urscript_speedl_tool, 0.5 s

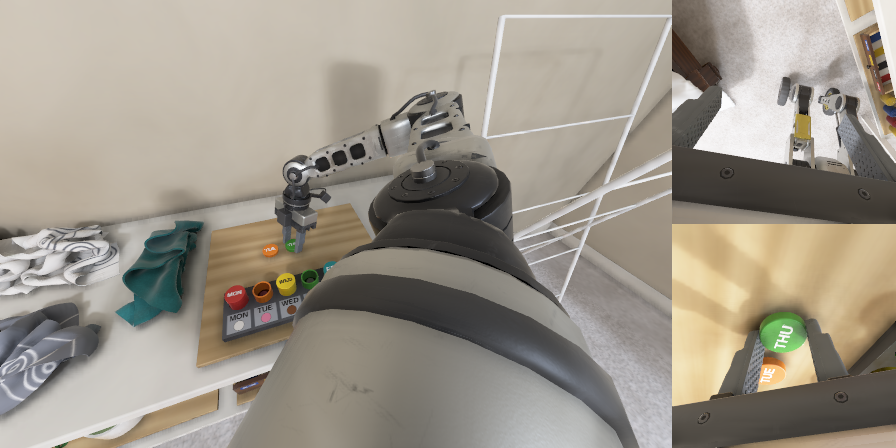R -120 460 415, -18 97 -19, 74 0 -68, 40. L -403 186 -198, 0 100 0, 40 0 91, 110. Base. Head -66 43. Camera 491, 0 68 73, 100 0 0

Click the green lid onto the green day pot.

speedl(in_tool([-0.043, 0.070, -0.057, 0.00, 0.00, 0.00]), a=5) # right
rq_move(190) # right
speedl(in_tool([0.000, 0.000, 0.000, 0.00, 0.00, 0.00]), a=5) # left
rq_move(0) # left
set_base([0.000, 0.000, 0.000])
set_head([0.00, 0.00])
